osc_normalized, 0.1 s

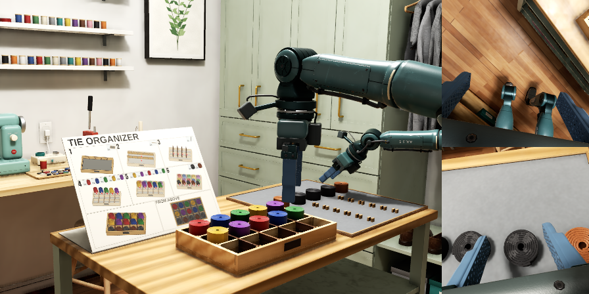R 488 -696 75, 64 -28 -71, -41 -91 0, 68. L 533 183 242, 0 0 -100, 0 -100 0, 110. Base. Camera 457 1022 443, 23 -96 -16, -97 -24 2

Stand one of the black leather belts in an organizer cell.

[-0.001, 0.001, -0.038, -0.012, -0.016, -0.014, -0.24, 0.000, 0.000, 0.000, 0.000, 0.000, 0.000, -1.00, 0.000, 0.000, 0.000]
